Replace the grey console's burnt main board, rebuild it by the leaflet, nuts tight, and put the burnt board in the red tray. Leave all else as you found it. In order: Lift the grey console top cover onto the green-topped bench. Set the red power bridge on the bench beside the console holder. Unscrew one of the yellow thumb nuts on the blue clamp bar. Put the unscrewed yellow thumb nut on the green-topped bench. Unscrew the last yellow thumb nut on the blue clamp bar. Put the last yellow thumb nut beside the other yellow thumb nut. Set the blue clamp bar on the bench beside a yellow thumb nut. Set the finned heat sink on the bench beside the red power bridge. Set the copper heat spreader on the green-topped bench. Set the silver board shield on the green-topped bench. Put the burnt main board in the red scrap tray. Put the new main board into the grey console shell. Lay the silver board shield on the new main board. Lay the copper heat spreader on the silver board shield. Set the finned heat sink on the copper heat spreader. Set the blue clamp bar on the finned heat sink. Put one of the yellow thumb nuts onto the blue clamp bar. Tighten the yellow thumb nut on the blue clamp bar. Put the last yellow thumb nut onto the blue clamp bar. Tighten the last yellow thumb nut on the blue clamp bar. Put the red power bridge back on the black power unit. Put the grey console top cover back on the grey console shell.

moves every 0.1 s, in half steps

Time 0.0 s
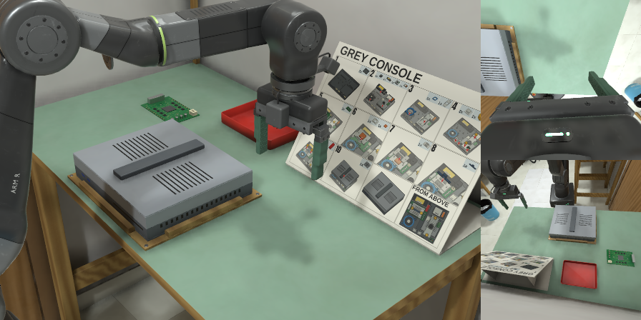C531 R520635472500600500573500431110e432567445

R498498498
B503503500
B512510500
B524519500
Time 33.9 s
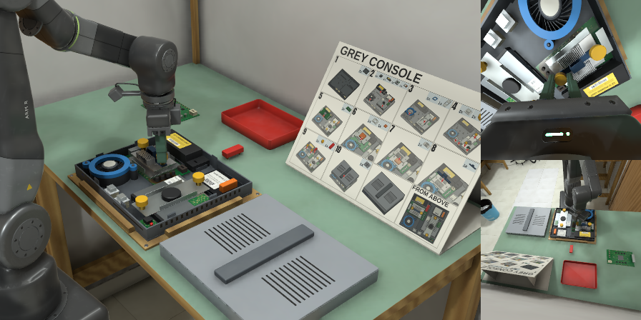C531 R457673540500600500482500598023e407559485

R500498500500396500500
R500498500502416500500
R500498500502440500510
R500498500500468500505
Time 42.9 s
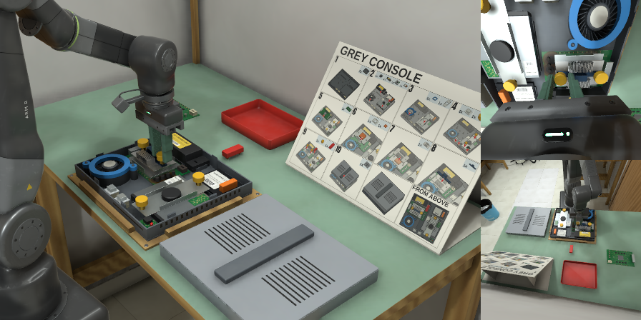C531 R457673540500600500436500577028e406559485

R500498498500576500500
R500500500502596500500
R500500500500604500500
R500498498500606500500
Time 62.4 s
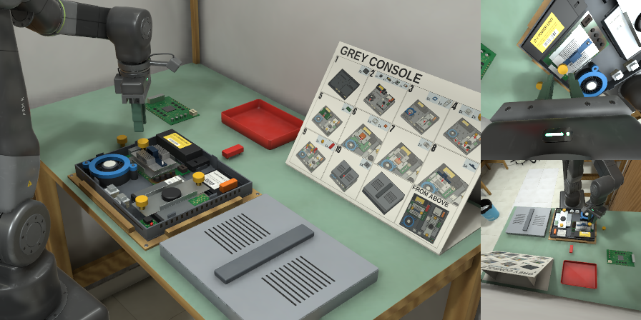C531 R444663556500600500494500400028e403559487

R505518491500524500500
R501518496500510500500
hold
hold
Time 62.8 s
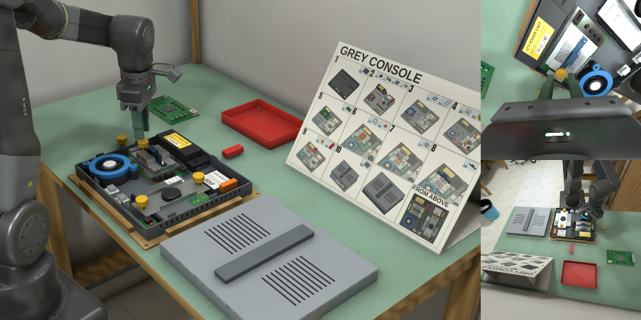C531 R445667555500600500482500402028e403560488

R500500498
hold
hold
hold
R500516500
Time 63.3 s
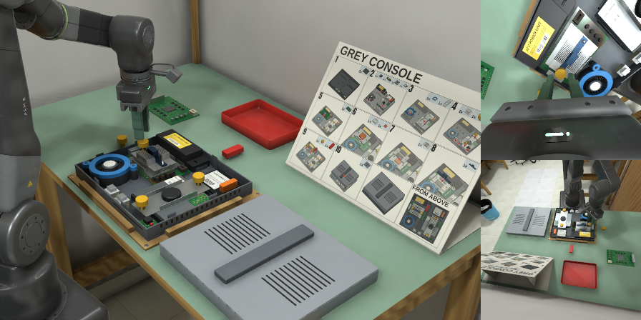C531 R445667555500600500483500402028e403560488

R500532500
R500530500
R500520500
R500510498
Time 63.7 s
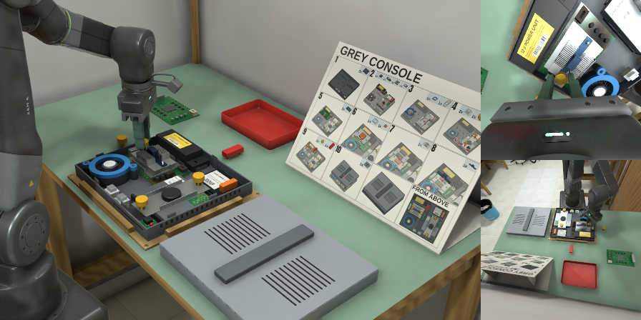C531 R445673555500600500483500402028e405561492

hold
hold
R500498498500500500472
hold
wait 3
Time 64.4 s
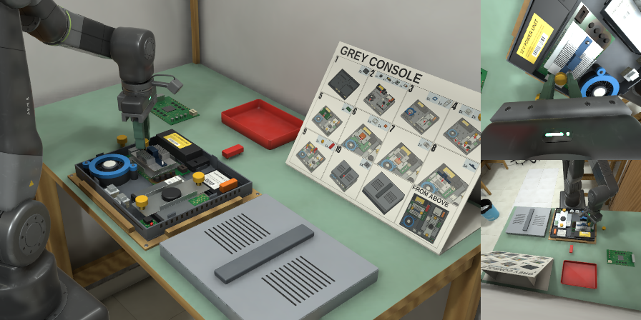C531 R445673555500600500483500402024e405561492

hold
hold
hold
R500500498500478500500
R500500500500454500500
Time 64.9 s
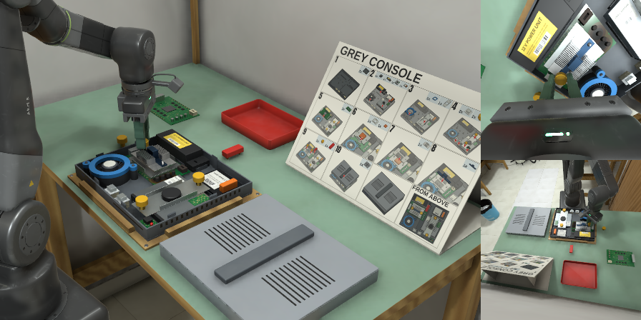C531 R445673555500600500494500400023e405561492

R500500500500428500500
R500500500502408500500
R500500500502400500500
R500500500500400500500
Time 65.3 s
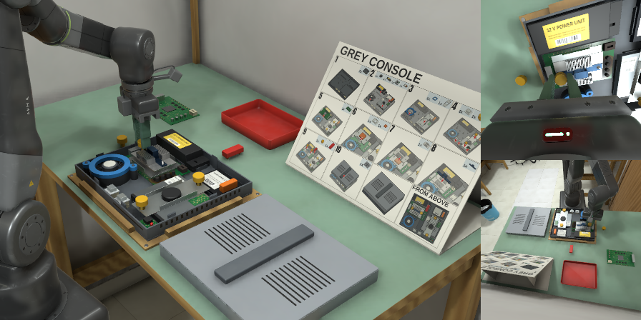C531 R445673555500600500559500420023e405561492

R500500500500400500500
R500500500500400500500
R500500500500400500500
R500500500500400500500
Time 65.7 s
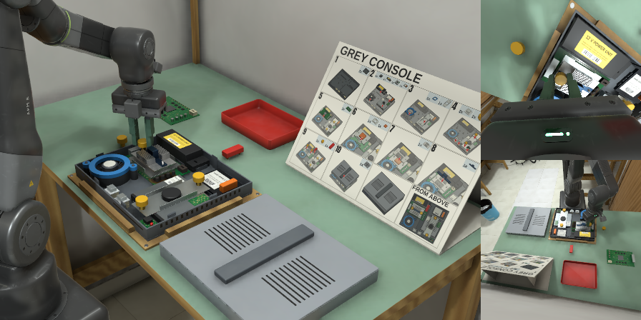C531 R445673555500600500599500484023e405561492

R500500500500400500500
R500500500500400500500
R500500500500398500500
R500500500500398500500
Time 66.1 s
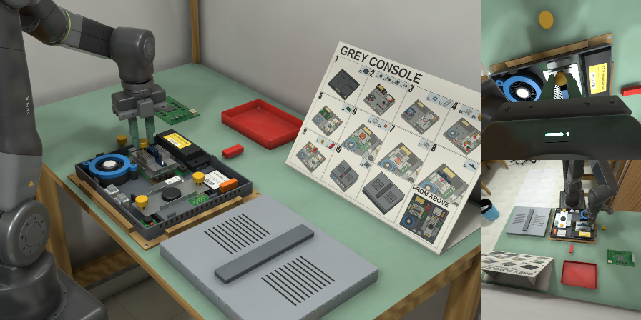C531 R445673555500600500582500558023e405561492

R500500500500400500500
R500500500500400500500
R500500500500400500500
R500500500500400500500
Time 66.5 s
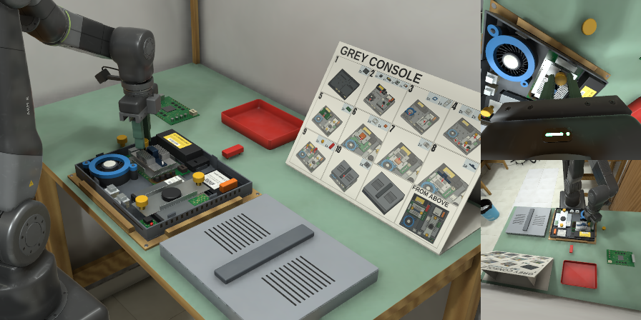C531 R445673555500600500518500598023e405561492

R500500498500400500500
R500500498500400500500
R500500498500400500500
R500500498500402500500
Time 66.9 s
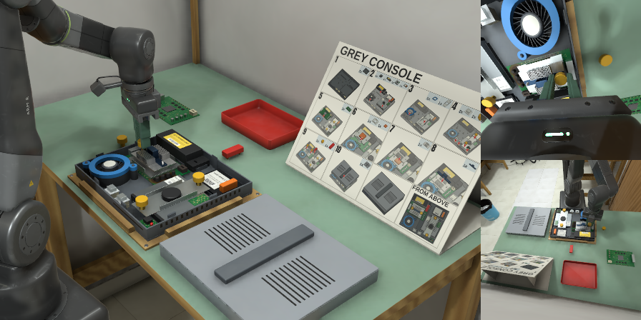C531 R445673555500600500445500583023e405560492

R500500498500420500500
R500500498500444500510
R500500498500470500505
hold
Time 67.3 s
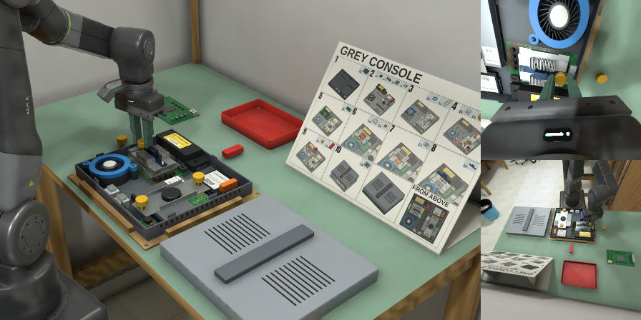C531 R445673555500600500419500558024e405560492

hold
hold
hold
hold
hold
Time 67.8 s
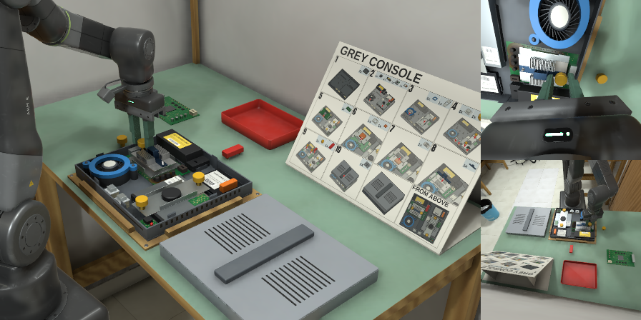C531 R445673555500600500419500559028e405560492

R500498500500522500500
R500498500500548500500
R498500500500576500500
R498500498500596500500
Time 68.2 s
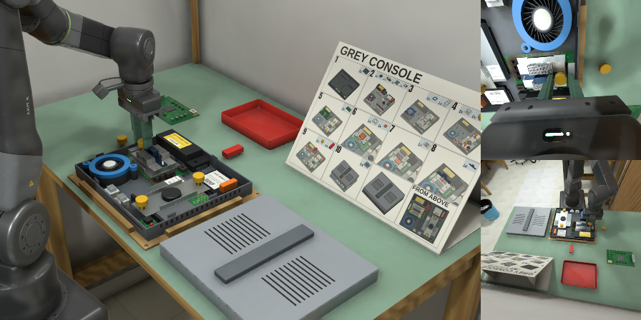C531 R445673555500600500444500583028e405561492

R500500498500604500500
R502498498500606500500
R500498500500606500500
R500500500500606500500
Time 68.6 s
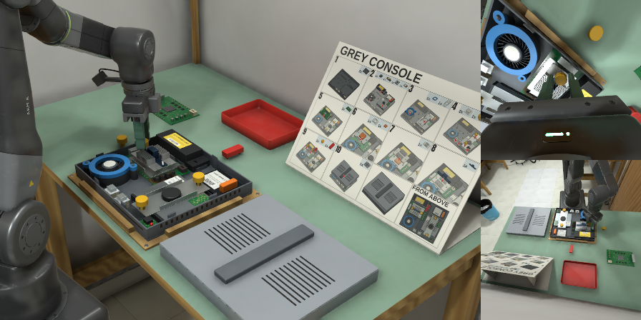C531 R445673555500600500521500598028e405561492

R500500498500606500500
R500500498500606500500
R500498498500606500500
R500500500500606500500
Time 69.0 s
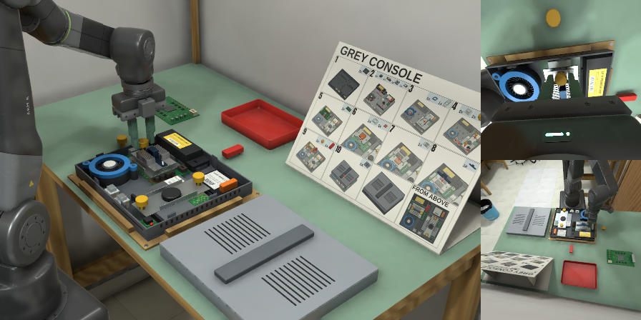C531 R445673555500600500586500551028e405561492

R500500500500606500500
R500500498500606500500
R500498498500606500500
R500498498500604500500
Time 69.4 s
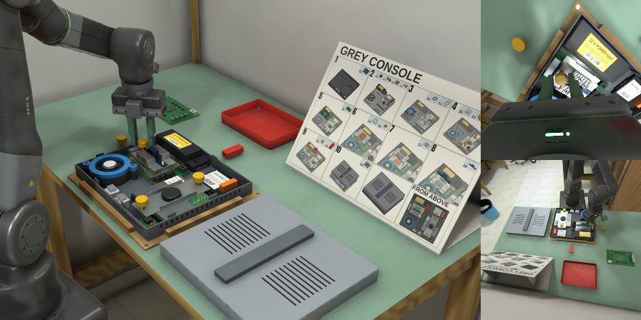C531 R445673555500600500596500472028e405561492

R500498500500604500500
R500500500500606500500
R500500498502606500500
R500500498502606500500
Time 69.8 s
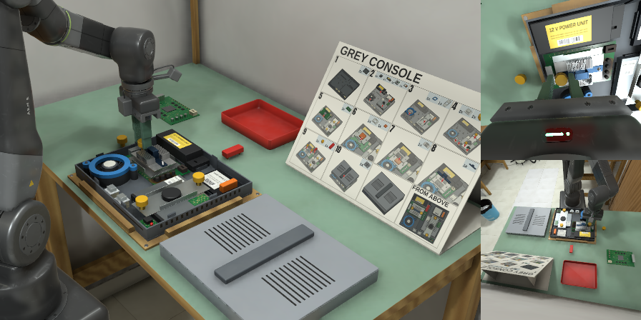C531 R445673555500600500546500411028e405561492

R500498498500606500500
R500498500500606500500
R500500500500606500500
R500500498500606500500
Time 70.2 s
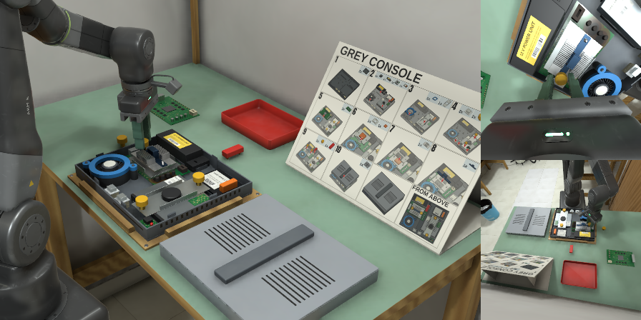C531 R445673555500600500467500406028e405561492

R500500498500606500500
R500498498502606500500
R500498500502606500500
R500500498500602500500
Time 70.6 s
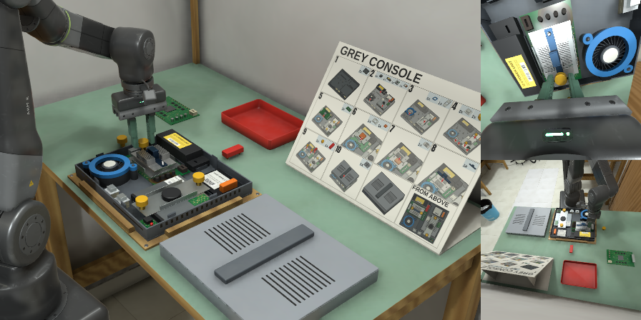C531 R445673555500600500408500460028e405561492

R500500498500584500500
R500498498500560500500
R500498500500530500500
R500500500500508500500
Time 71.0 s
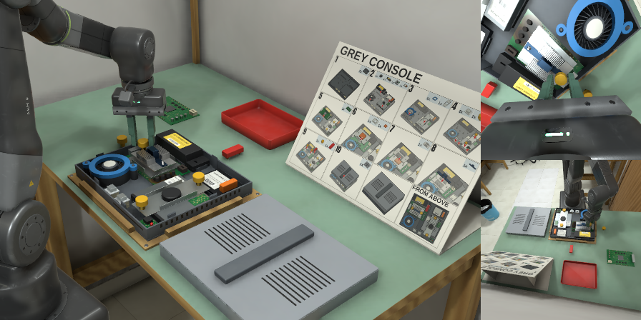C531 R445673555500600500400500506028e405561492

hold
R500500498500500500472
hold
hold
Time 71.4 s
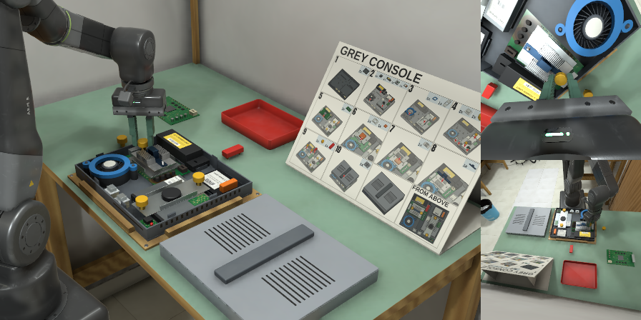C531 R445673555500600500400500506023e405561492

hold
hold
hold
R500498498500478500500
R500498498500450500500
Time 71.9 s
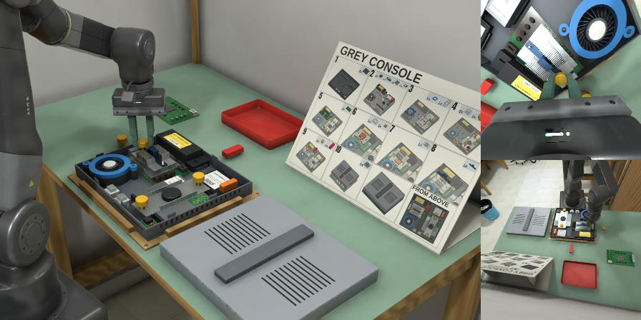C531 R445673555500600500400500494023e405561492

R500498498500424500500
R500498498500404500500
R500498498500396500500
R500498498500394500500
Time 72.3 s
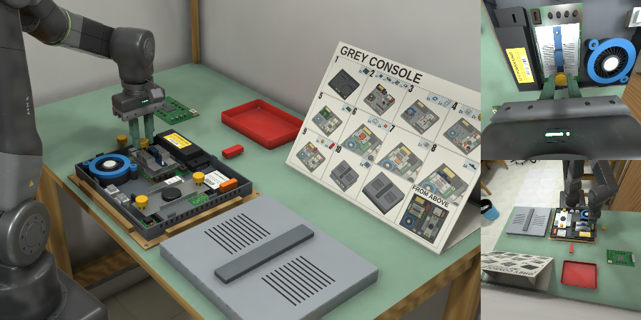C531 R445673555500600500430500429023e405561492

R500498500500394500500
R500498500500394500500
R500498500500394500500
R500498500500394500500
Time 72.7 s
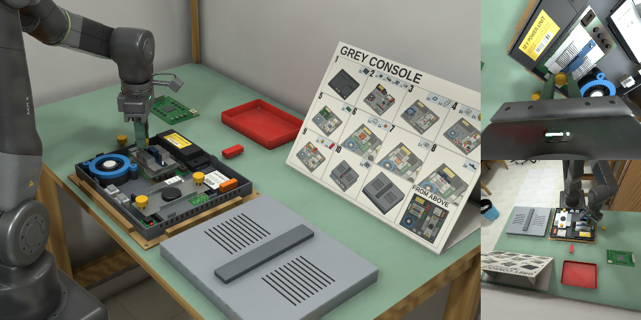C531 R445673555500600500504500400023e405561492

R500498500500394500500
R500498500500394500500
R500498500500394500500
R500498500500394500500
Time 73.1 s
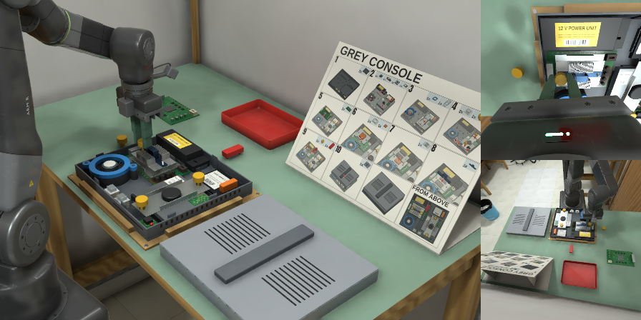C531 R445673555500600500576500435023e405561492

R500498500500394500500
R500498500500394500500
R500498500500394500500
R500498500500394500500
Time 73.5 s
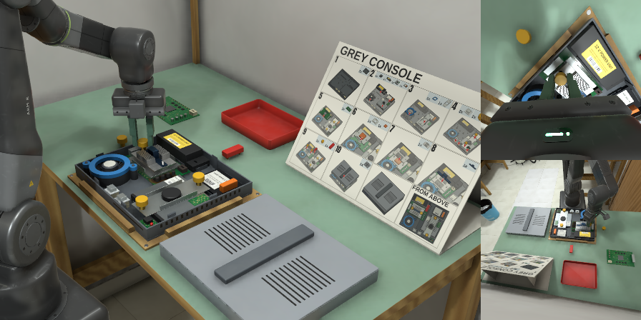C531 R445673555500600500599500510023e405561492

R500498500500394500500
R500498500500394500500
R500498500500394500500
R500498500500394500500
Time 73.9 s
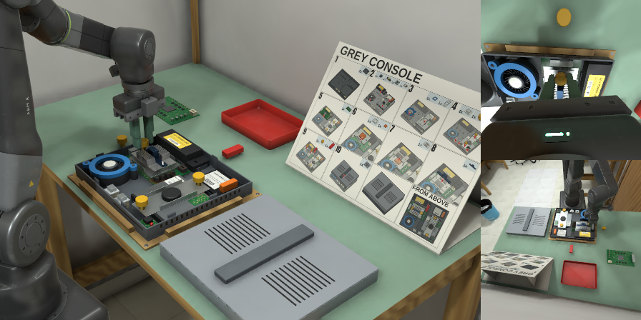C531 R445673555500600500560500580023e405561492

R498498500500394500500
R498498500500394500500
R498498500500394500500
R500498500500394500500
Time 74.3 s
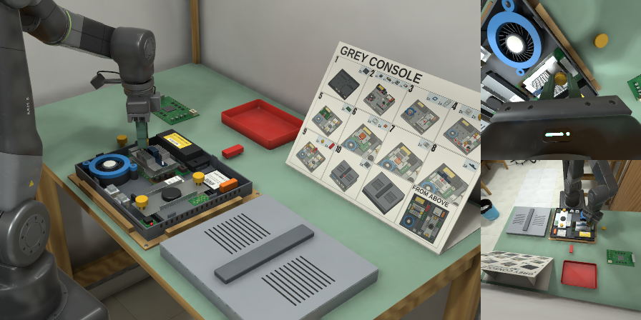C531 R445673555500600500483500599023e405561492

R500498500500394500500
R500498500500398500500
R500498498500418500500
R500498498500440500510
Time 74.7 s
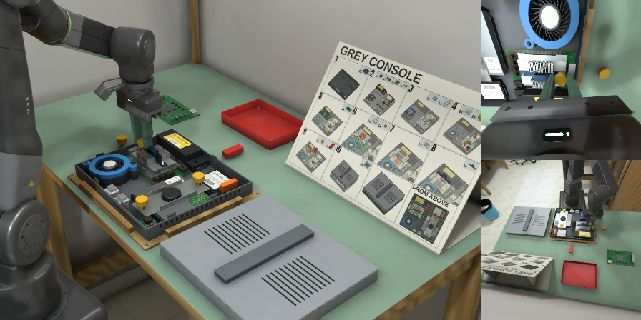C531 R445673555500600500424500565023e405561492

R500498498500468500505
hold
hold
R500500498500500500500
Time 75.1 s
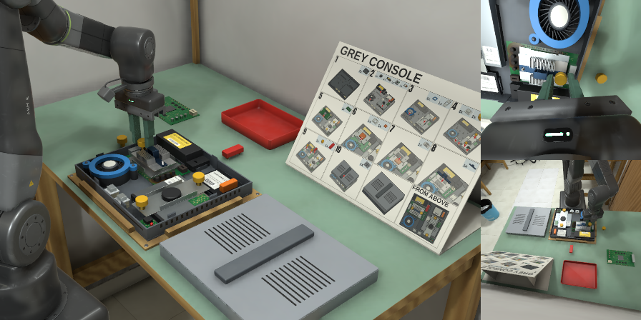C531 R445673555500600500419500558028e405561492

hold
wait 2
R500498500500522500500
R500498500500550500500
R500500498500576500500
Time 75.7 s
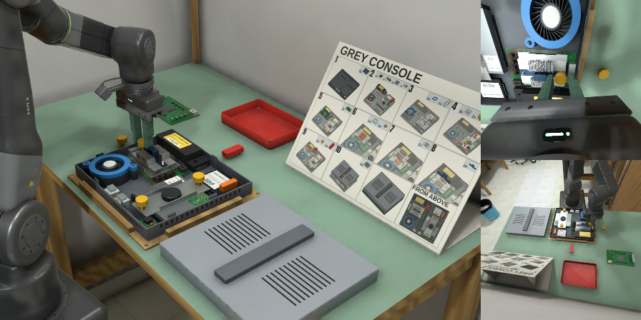C531 R445673555500600500431500572028e405561492

R500500498500596500500
R500500498500604500500
R500498500500606500500
R500498500500606500500
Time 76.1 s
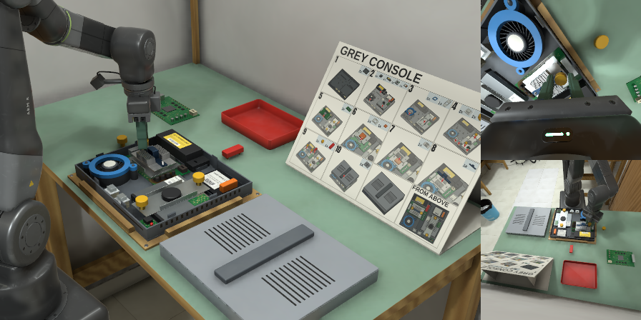C531 R445673555500600500501500600028e405561492

R500500498500606500500
R498500498500606500500
R500498498500606500500
R500498498500604500500
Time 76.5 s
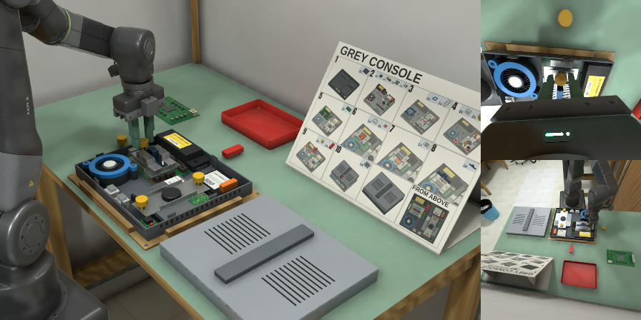C531 R445673555500600500574500568028e405560492

R500500498500604500500
R500500500500606500500
R500500500500606500500
R500498500500606500500
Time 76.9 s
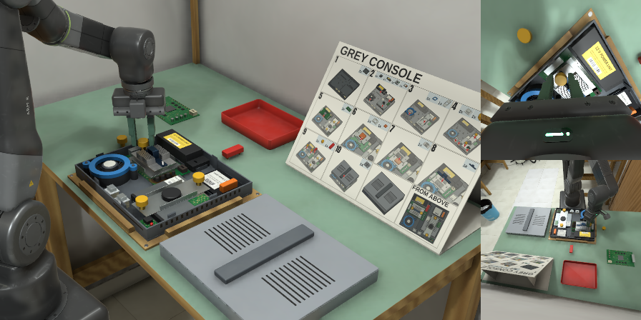C531 R445673555500600500600500493028e405560492

R500498498500606500500
R500500498500606500500
R500500498500606500500
R500500498500606502500
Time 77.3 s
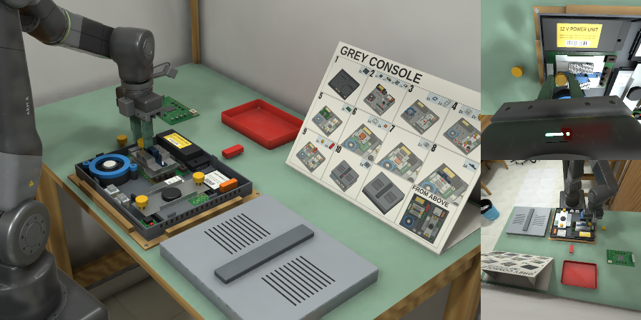C531 R445673555500600500563500422028e405561492

R500498500500606502500
R500498500500606500500
R500500498500606500500
R500500498500606500500
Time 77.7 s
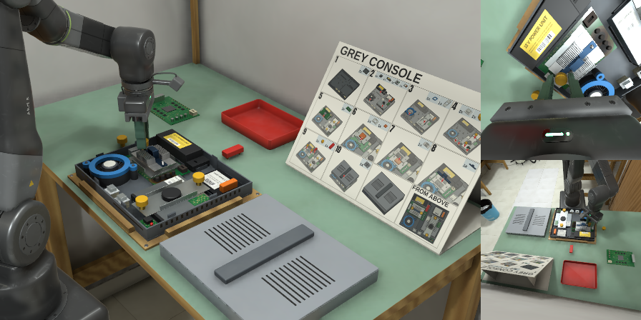C531 R445673555500600500487500401028e405561492

R500498498500606500500
R498498500500606500500
R500500500500606500500
R500500498500606498500
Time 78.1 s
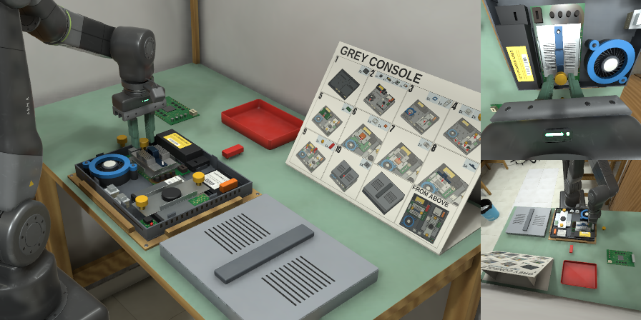C531 R445673555500600500418499442028e405561492

R500500498500602498500
R500498498502582500500
R500498500502558500500
R500500498500532500500
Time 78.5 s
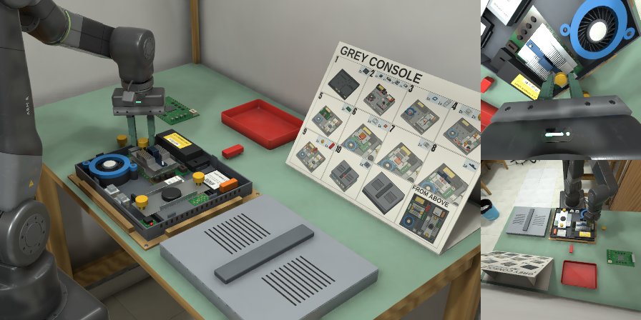C531 R445673555500600500400500501028e405560491

R500500498
hold
R500498500500500500472
hold
hold
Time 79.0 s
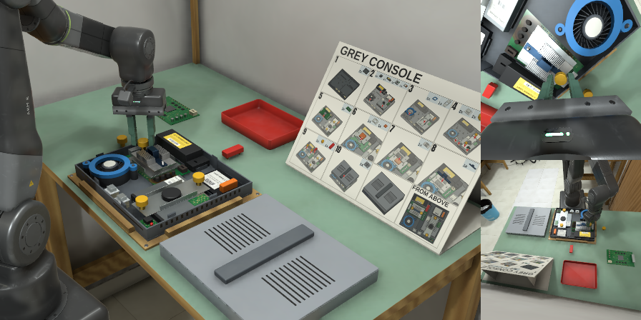C531 R445673555500600500400500506028e405561492

hold
hold
hold
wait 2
R500500498500476500500
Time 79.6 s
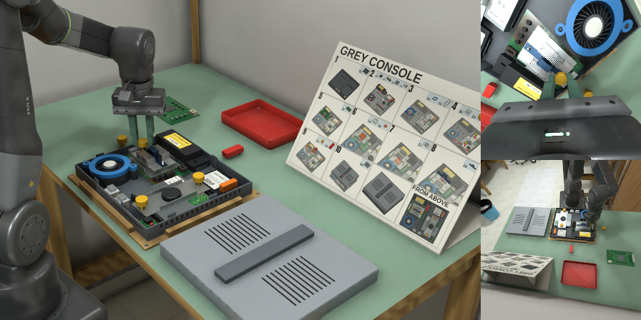C531 R445673555500600500400500506023e405561492

R500500498500450500500
R500500498500426500500
R500500498500404500500
R500500498500396500500
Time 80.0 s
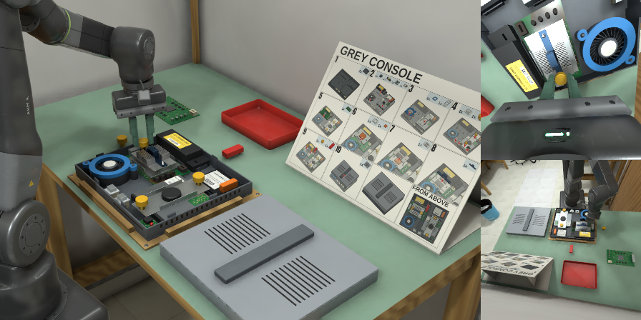C531 R445673555500600500412500453023e405561492

R500500498500394500500
R500500498500394500500
R500500498500394500500
R500500498500394500500
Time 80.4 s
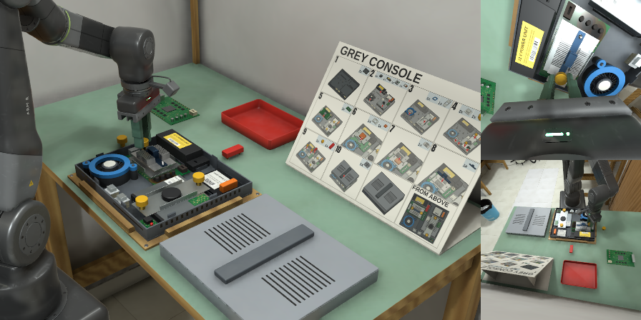C531 R444673555500600500474500404023e405560492

R500500500500394500500
R500500500500394500500
R500500500500394500500
R500500500500394500500
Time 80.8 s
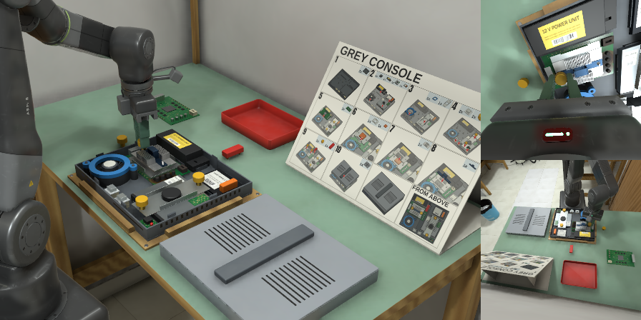C531 R444673555500600500552500415023e405560492

R500500500500394500500
R500500500500394500500
R500500500500394500500
R500500500500394500500
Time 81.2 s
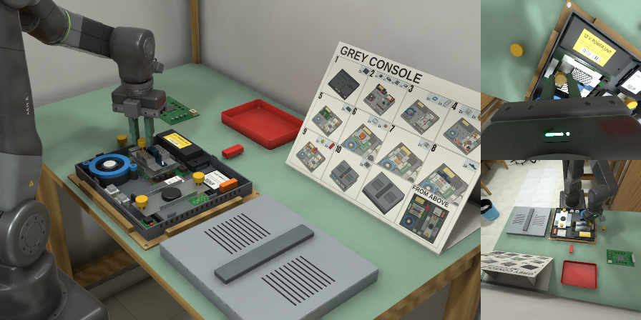C531 R445673555500600500598500480023e405560491

R500500500500394500500
R500500500500394500500
R498500500500394500500
R498500500500394500500
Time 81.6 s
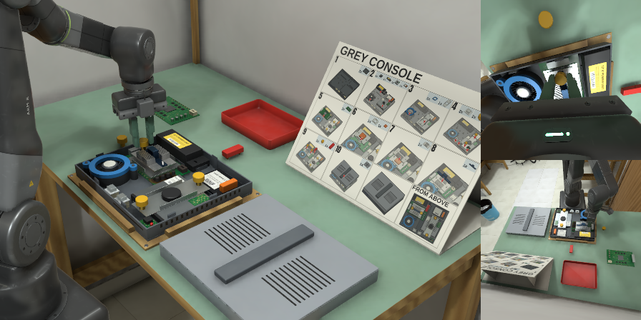C531 R445673555500600500582500558023e405560492

R498500500500394500500
R498500500500394500500
R498500500500394500500
R498500500500394500500
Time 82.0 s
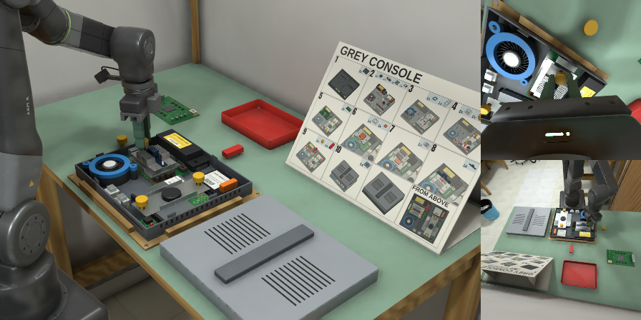C531 R445673555500600500514500599023e405560492

R498500500500394500500
R498500500500394500500
R498500500500398500500
R498500500500416500500
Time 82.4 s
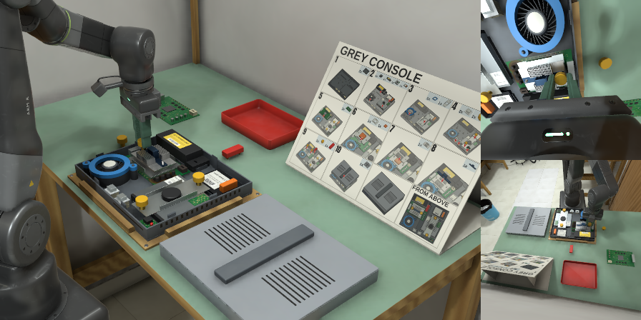C531 R445673555500600500438500579023e405560492

R498500498500440500510
R498500498500468500506
hold
hold
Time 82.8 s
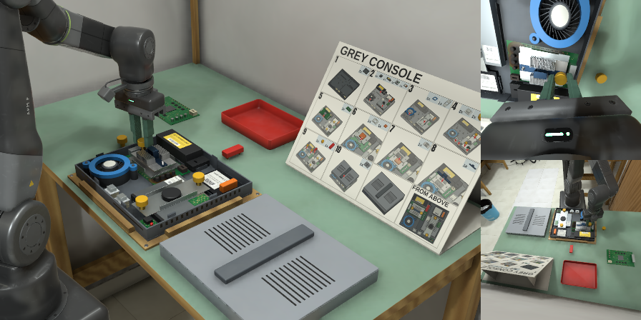C531 R445673555500600500418500558029e405560492

hold
hold
hold
hold
R500498500500522500500
